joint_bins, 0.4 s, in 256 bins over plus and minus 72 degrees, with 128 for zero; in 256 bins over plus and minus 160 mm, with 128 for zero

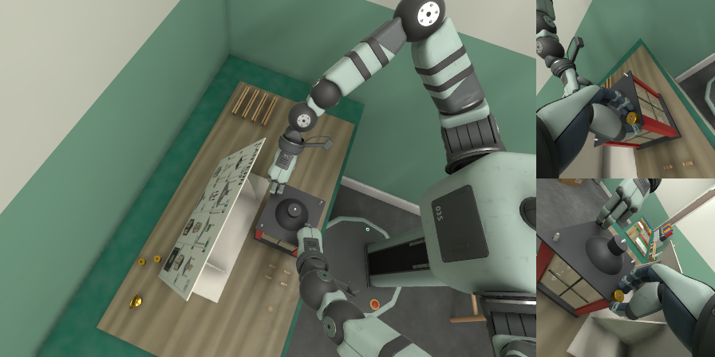R joints 135 34 25 108 2 -21 -77, 495 -126 193, 3 6 -100, 38 92 7, 25, tips 13 20 105, 20 57 105, 5 58 106, -9 34 50. L joints 136 19 25 114 -11 -25 -81, 420 33 194, -1 -7 -100, 3 100 -7, 25, tips 12 -20 105, 20 -57 105, 6 -58 105, -8 -34 51. Torso joints 726. Base. Camera 572 147 880, -6 -38 -92, -100 -5 8

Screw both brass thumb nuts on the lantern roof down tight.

110 107 125 86 107 59 83 80 128 128 128 127 129 128 128 128 128 128 128 130 141 117 137 157 159 194 207 78 128 128 128 128 128 128 128 128 128 128 128 130 128 128 128 128
